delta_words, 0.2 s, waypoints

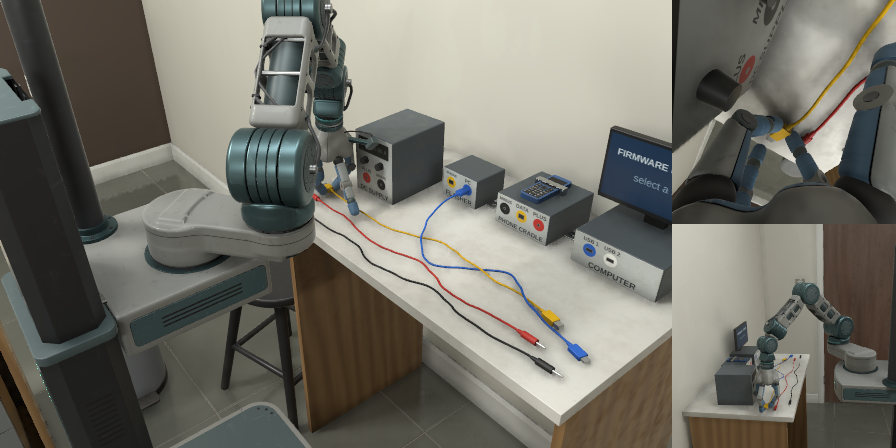R -50 678 1247, -5 99 13, -90 1 -43, 12, tips 0 -15 157, 126 0 136, 0 16 159, -52 0 162. Base. Camera 701, -3 53 85, 100 5 0

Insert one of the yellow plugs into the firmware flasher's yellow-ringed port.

R right 1 up 23 near 3 tipaway 2 cw 5 tipright 1 close 12t500533475i493500507m500449452r442500488 B500500500
